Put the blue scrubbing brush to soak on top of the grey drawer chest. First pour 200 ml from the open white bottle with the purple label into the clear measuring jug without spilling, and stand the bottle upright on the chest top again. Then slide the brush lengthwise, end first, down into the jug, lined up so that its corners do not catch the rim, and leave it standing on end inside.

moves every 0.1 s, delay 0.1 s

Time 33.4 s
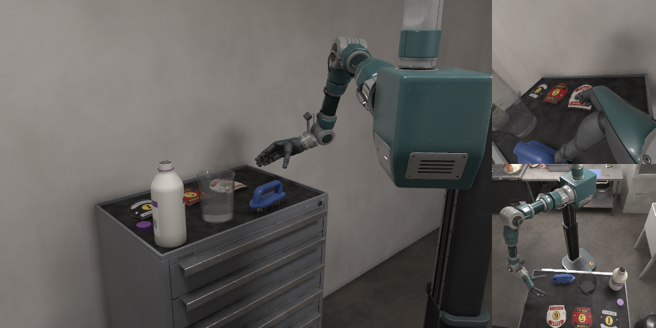C517 R522608601446553435423500564096t515488623i521606624m504606625r487607622l472604602e581514581

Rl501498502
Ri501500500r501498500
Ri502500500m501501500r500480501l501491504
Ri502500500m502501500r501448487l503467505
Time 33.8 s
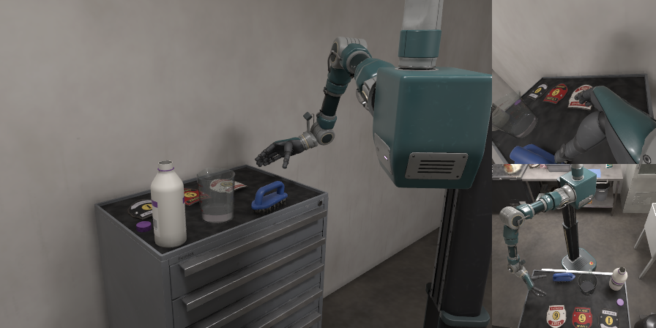C517 R522608601446553435423500564096t515488623i521606624m504606625r487605622l473602603e581514581

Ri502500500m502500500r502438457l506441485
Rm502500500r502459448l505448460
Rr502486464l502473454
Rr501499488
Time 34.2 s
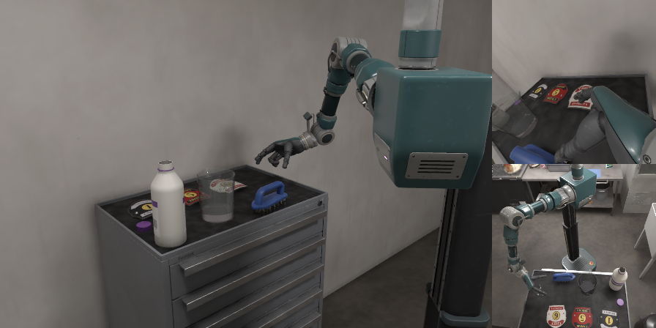C517 R522608601446553435423500564096t515488623i523606624m506606625r489540576l478539578e581514581

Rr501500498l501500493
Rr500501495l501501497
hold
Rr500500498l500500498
